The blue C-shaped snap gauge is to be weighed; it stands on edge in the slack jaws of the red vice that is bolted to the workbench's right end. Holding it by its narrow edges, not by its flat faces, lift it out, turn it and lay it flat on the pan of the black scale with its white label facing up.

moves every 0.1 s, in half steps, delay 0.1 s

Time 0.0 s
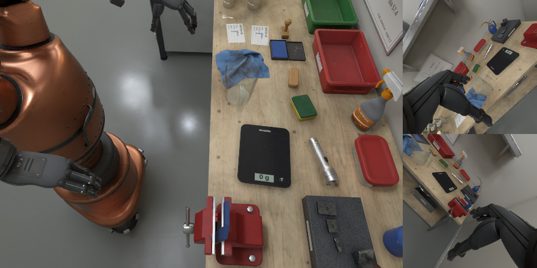C561 R441616289499600500600501495081t513490603i518589604m503590605r489590602e360524314 L485611390501600500400501505081t513510603i518411604m503411605r489410602e404528431

hold
R500504500 L500502500
R500512500e500514500 L500512500e500514500
R500526500e498528502 L500526500e500528500
R498538500e500540502 L498538500e500540500
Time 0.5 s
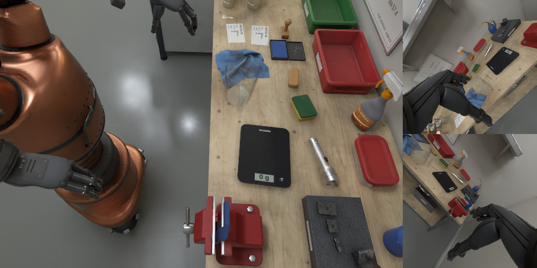C561 R441617289499600500600501495081t513490603i518589604m503590605r489590602e360525314 L485613390501600500400501505081t513510603i518411604m503411605r489410602e404529431

R498546500e502542498 L498546500e502542498
R500550500e504542494 L500550500e504542496
R500546500e502542496 L500546500e502542498
R500542500e500542498 L500544500e500542498
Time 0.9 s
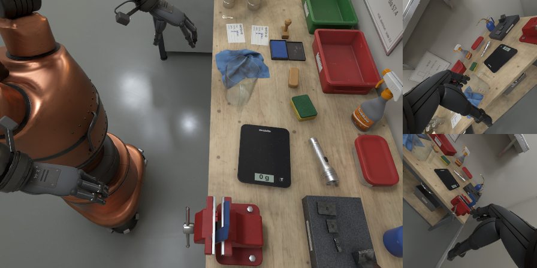C561 R441628289499600500600501495081t513490603i518589604m503590605r489590602e361534313 L485624390501600500400501505081t513510603i518411604m503411605r489410602e405538431

R500540502e500542500 L500542502e500542500
R500540502e500542500 L498540500e500542500
R500540500e500542500 L500540500e500542500
R500538498e500540502 L500538500e500540500
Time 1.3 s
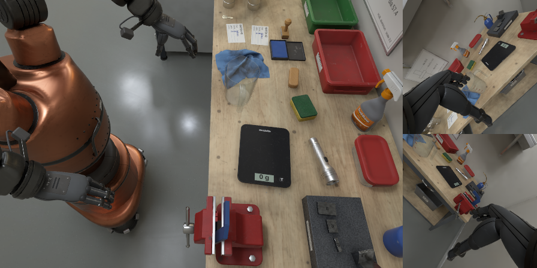C561 R441638289499600500600501495081t513490603i518589604m503590605r489590602e361543313 L485633390501600500400501505081t513510603i518411604m503411605r489410602e405547431

R498538498e500540502 L500538500e500540502
R498538500e498540500 L500538500e500540502
R500540502e500540500 L500540502e500540500
R500540502e500540500 L498540500e498540500
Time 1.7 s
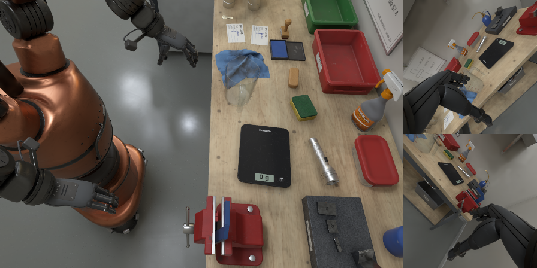C561 R441645289499600500600501495081t513490603i518589604m503590605r489590602e360552313 L485641390501600500400501505081t513510603i518411604m503411605r489410602e405556431

R500536500e498540502 L498536500e498540502
R500526500e494540506 L500526500e496538504
R500514500e496526506 L500514500e496526504
hold
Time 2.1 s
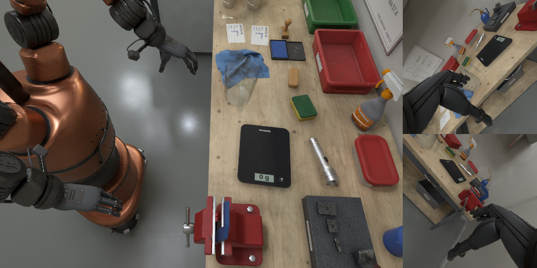C561 R441653289499600500600501495081t513490603i518589604m503590605r489590602e360561314 L485649390501600500400501504081t513510603i518411604m503411605r489410602e404565431

L500500500
hold
hold
hold
R522498501494502494500t500503501i500498501m500499500r500499500 L498498500502508500500m500501500r500501500
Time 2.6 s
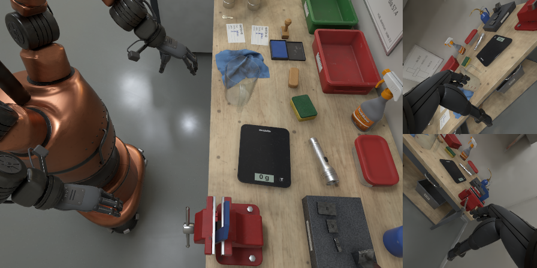C561 R441653289499600500600501495081t513490603i518589604m503590605r489590602e360562314 L485649390501600500400501505081t513510603i518411604m503411605r489410602e404566431

R548496503489506487500t500511503i500494502m500497501r500496500 L496496498502516500500t500499500m500501500r500502500
R574496507483508481500t500506502i500496501m500498500 L494494496504524500500t500494502i500503501m500502500
R588494508480508475500t500520503i500488503m500492501r500494500 L492492496506530500500t500498501i500502501m500502500r500502500
R592494506480506471500t500500499i500498499m500496499r500496500 L492492494504534500500
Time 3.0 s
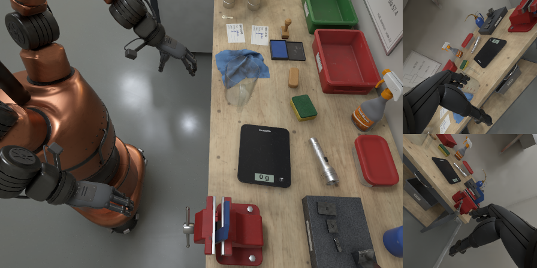C561 R448653289506600494600494492079t512495605i518585605m503588606r490587602e364563312 L484649389501600501401501513081t513509604i518411604m503411605r489411602e404566433

R588494504482504469500t500498499i500502499m500496500r500495500 L492492494502534500500t500499500r500502500
R584496503484500467500t500494498i500505498m500496499r500496500 L492490494502534500500t500499500i500501500m500502500r500501500
R576498501484496465500t500500499i500498498m500495500r500495500 L492490494500534500500i500501500m500501500r500502500
R566500500486494465500m500495500r500496500 L492492494498534500500t500492502i500504501m500503500
